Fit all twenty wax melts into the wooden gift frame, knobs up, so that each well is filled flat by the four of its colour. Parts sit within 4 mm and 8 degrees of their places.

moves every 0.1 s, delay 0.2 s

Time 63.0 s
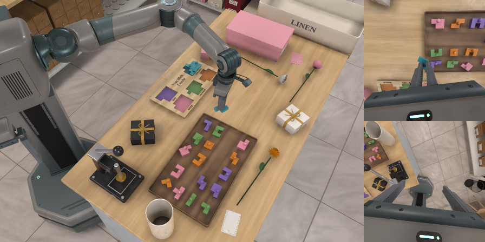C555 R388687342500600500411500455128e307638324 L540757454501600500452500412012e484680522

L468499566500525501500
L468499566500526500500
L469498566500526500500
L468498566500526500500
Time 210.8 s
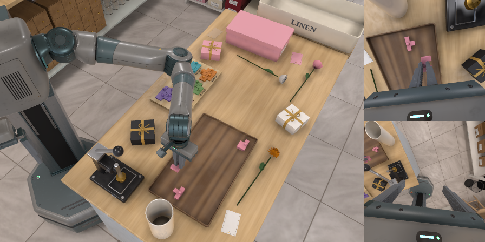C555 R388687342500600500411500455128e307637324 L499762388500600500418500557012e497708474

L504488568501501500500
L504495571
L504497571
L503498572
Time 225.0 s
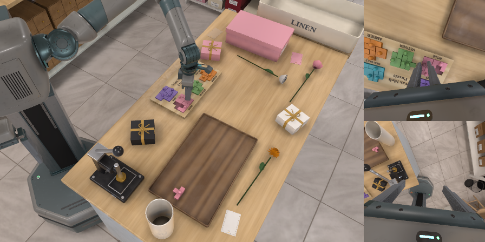C555 R388687342500600500411500455128e307638324 L508774478500600500485500401020e469660538

L494479443500522500500
L493489433500524500500
L493495428500525500500
L493498427499525500500
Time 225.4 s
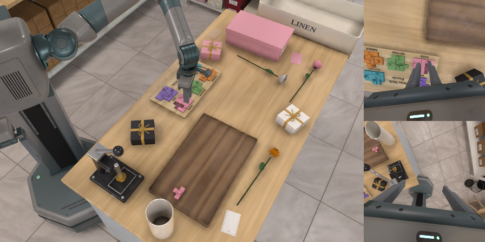C555 R388687342500600500411500455128e307638324 L507766463500600501464501407024e474664533

L492498427499525500500
L492498427499525500500
L491498426499526500500
L492499426500526499500
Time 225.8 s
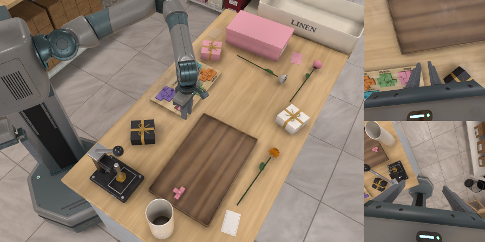C555 R388687342500600500411500455128e307638324 L505766439500600500440500420024e486679520

L492499426500526499500
L492499425500525499500
L492499426500525500500
L492499426500525500500
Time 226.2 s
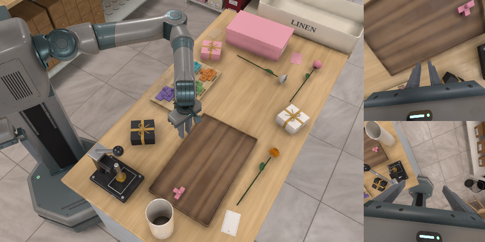C555 R388687342500600500411500455128e307638324 L503766415500600500419500441024e494699500

L492498426499525500500
L492498427499525499500
L492499429499525499500
L492500434500523499500
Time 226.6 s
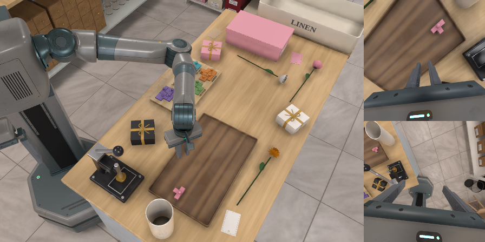C555 R388687342500600500411500455128e307638324 L501766391499600500406499466024e496712475

L493502441500521499500
L494506449500518499500
L495510459499515499500
L496515472499512499500
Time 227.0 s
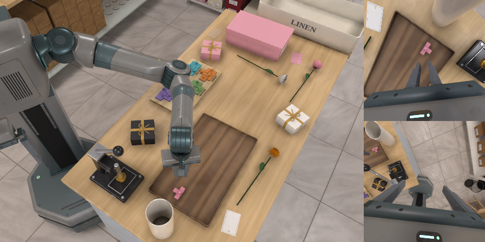C555 R388687342500600500411500455128e307638324 L500767371500600501401500489024e494717454

L497517483499509499500
L498515493
L498511497
hold
